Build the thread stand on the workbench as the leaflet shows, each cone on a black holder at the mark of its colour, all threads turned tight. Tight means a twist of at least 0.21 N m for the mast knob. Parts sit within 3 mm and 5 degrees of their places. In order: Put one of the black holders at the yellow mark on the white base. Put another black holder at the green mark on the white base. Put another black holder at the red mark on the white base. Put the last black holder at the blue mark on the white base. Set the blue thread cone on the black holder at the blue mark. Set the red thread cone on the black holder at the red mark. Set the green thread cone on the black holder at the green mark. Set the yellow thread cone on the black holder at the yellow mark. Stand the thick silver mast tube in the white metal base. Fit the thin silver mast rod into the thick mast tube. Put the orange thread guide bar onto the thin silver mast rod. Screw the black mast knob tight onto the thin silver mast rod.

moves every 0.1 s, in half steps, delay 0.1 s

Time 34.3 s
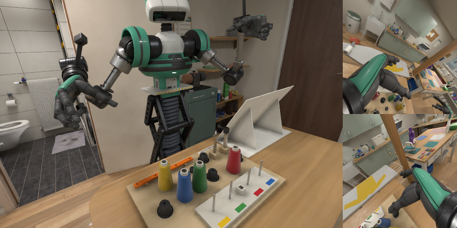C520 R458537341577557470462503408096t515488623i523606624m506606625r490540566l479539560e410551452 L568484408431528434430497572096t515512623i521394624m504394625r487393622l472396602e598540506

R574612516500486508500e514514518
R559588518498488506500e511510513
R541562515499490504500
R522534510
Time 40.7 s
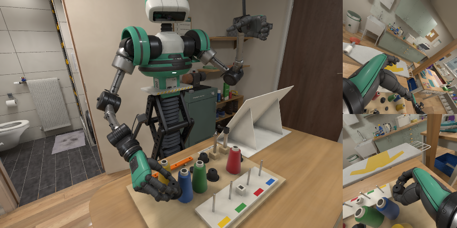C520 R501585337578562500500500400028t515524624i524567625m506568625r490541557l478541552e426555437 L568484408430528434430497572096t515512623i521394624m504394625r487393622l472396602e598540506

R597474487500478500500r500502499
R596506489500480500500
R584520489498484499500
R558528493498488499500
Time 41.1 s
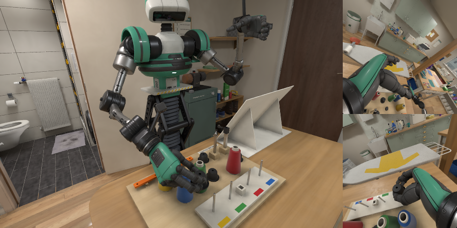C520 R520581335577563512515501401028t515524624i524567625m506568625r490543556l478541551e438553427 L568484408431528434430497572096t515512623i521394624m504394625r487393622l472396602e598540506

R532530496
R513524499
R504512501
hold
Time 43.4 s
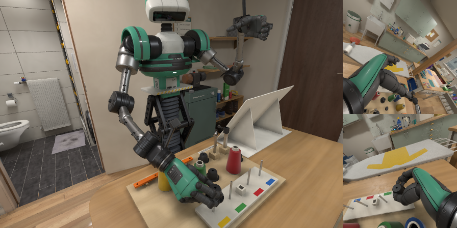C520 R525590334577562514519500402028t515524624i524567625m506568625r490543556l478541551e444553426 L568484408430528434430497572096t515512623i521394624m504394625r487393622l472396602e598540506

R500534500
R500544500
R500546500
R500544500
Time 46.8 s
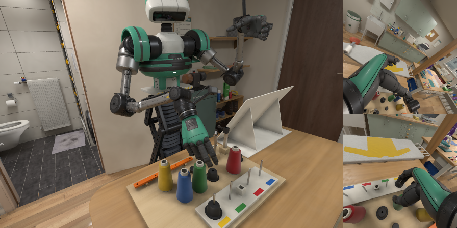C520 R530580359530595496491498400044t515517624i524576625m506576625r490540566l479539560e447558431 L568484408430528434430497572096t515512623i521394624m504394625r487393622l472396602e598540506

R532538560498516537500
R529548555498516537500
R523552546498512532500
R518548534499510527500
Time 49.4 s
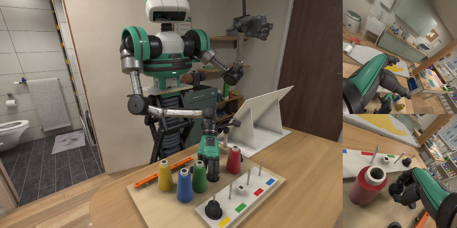C520 R535609371496600491478491403032t515523624i524570626m506570625r490540566l479539560e464560436 L568484408430528434430497572096t515512623i521394624m504394625r487393622l472396602e598540506

Rt500499500m500495500
Rt500503499m500500499
Rt501509498i499496499m500498499r500500498l500500498
R500500500500502500500t501515497i499495499m500497499r500500497
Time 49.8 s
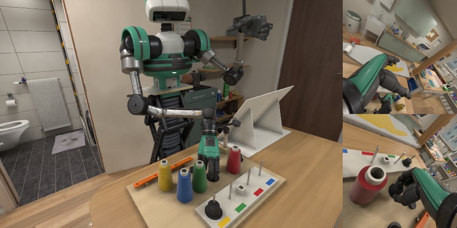C520 R535609371497600491478491403030t515523624i524567626m506568625r490540566l479539559e464560436 L568484408430528434430497572096t515512623i521394624m504394625r487393622l472396602e598540506

Ri499494498m500495498r500500497l500500497
Rt501513497i499493498m500494498r500500497
Ri499492498r500500497l501501498
Rt501513497r500500497l501501498
Rr500500497l500501498
R500496500
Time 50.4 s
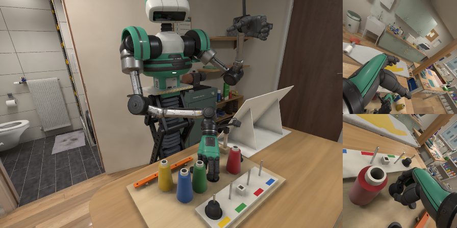C520 R535609371496600491478491403028t515524624i524567625m506568625r490540561l479540555e464560436 L568484408430528434430497572096t515512623i521394624m504394625r487393622l472396602e598540506

R501482498r500501497l500500498
R501464496
R503448488498496499500l500501498
R503436480498492499500
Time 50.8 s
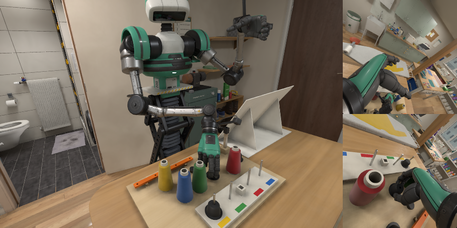C520 R535604371497600491478491403028t515524624i524567625m507568625r490541557l479541553e464559435 L568484408430528434430497572096t515512623i521394624m504394625r487393622l472396602e598540506

R506422469500488500500r499501499l500501498e499482467
R512416456500486500500e505474458
R520430435500482500500
R524454419500482500500t502513497r500502499
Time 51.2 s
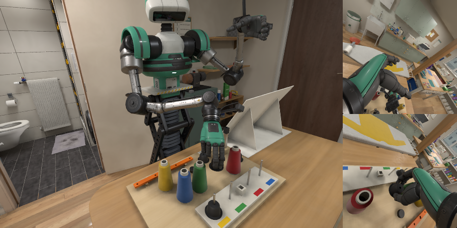C520 R537588363498600490487490401028t515524624i524567625m507568625r490542556l478542551e465554427 L568484408430528434430497572096t515512623i521394624m504394625r487393622l472396602e598540506

R522478417500484500500
R520492427500486500500
R513508450
R509518473499496498500
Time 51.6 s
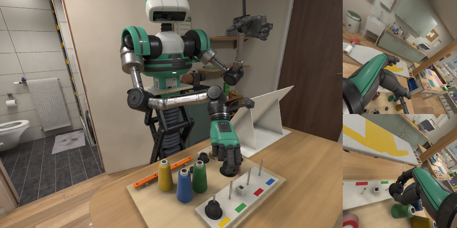C520 R541584348498600491497491400028t515524624i524567625m507568625r490543556l478542551e469549421 L568484408431528434430497572096t515512623i521394624m504394625r487393622l472396602e598540506

R503516490
hold
hold
hold
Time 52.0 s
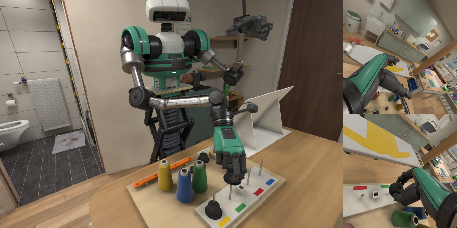C520 R542586344499600491499491400028t515524624i524567625m507568625r490543556l478542551e470548421 L568484408430528434430497572096t515512623i521394624m504394625r487393622l472396602e598540506

hold
hold
R500502500
R500506500502500499500
R499510502
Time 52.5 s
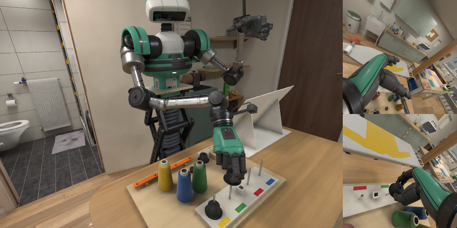C520 R542587344499600491499491400028t515524624i524567625m507568625r490543556l478542551e470548421 L568484408430528434430497572096t515512623i521394624m504394625r487393622l472396602e598540506

R498508501
R500506500
R500506500
R500506500
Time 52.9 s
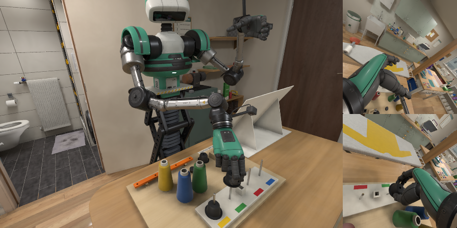C520 R542588344500600492499492400028t515524624i524567625m507568625r490543556l478542551e470548421 L568484408430528434430497572096t515512623i521394624m504394625r487393622l472396602e598540506

R500506500
R500506500
R500506500
R500506500
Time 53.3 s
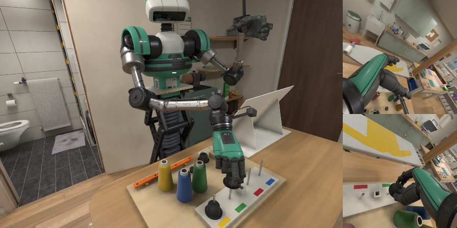C520 R541590344500600492499492400028t515524624i524567625m507568625r490543556l478542551e470548421 L568484408430528434430497572096t515512623i521394624m504394625r487393622l472396602e598540506

R500502500501500498500
hold
hold
R499514502
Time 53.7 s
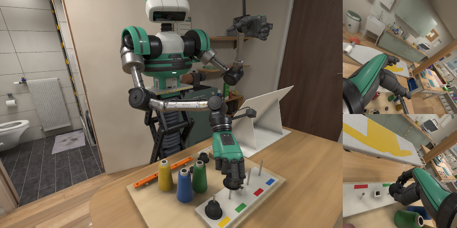C520 R541590344501600492498492400028t515524624i524567625m507568625r490543556l478542551e470548421 L568484408430528434430497572096t515512623i521394624m504394625r487393622l472396602e598540506

R499530502
R502542501
R502544501
R499544502
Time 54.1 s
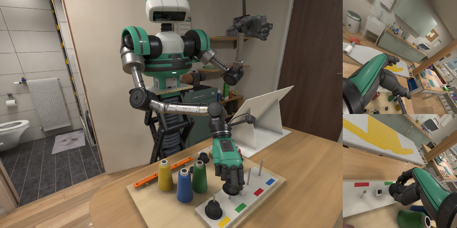C520 R542597344500600492498492400028t515524624i524567625m507568625r490543556l478542551e471549422 L568484408430528434430497572096t515512623i521394624m504394625r487393622l472396602e598540506

R499540502
R500530500
R500520500
hold
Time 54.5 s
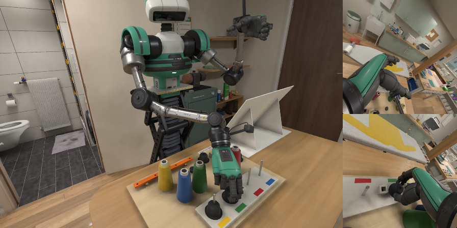C520 R541605344500600492498492400028t515524624i524567625m507568625r490543556l478542551e472550424 L568484408430528434430497572096t515512623i521394624m504394625r487393622l472396602e598540506

hold
R500500500
hold
Rt500510498i499494499m500496499
Rt500503500i500498500m500499500
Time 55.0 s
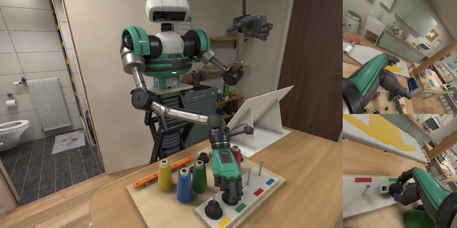C520 R541606344500600492499492400028t515524624i524567626m507568625r490543556l478542551e472550424 L568484408430528434430497572096t515512623i521394624m504394625r487393622l472396602e598540506

R500498500t500499500i500501500m500501500
Ri500501500m500501500
Rt501498500i500502500m500502500
Rt501498500i500502500m500502500
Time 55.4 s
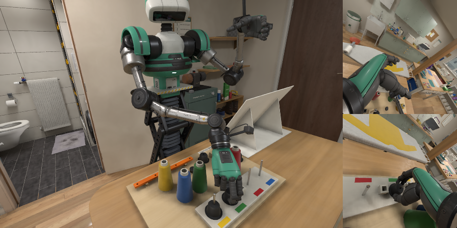C520 R541605344500600492499492400032t515522624i525569626m507570625r490543556l478542551e472550424 L568484408430528434430497572096t515512623i521394624m504394625r487393622l472396602e598540506

Rt500495500i500507500m500505500r500499501l500499501
Rt500497500m500505500r500499502
Ri499504500r500498506l500499504
R499496502r500499504l501497505
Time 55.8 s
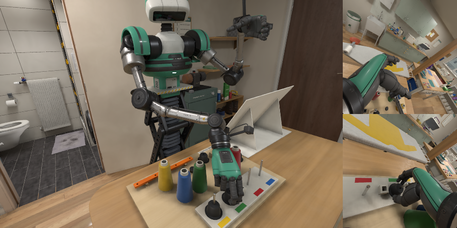C520 R541605344500600492498492400042t515519624i524576626m507575625r490542558l478541552e472550424 L568484408430528434430497572096t515512623i521394624m504394625r487393622l472396602e598540506

R499482502t500496500i499503500m500504500r500499507l501498506
R499464504r500499505
R498446506t500497500r500499503l500501503e484496490
R495436511501500498500r500500502l500500502
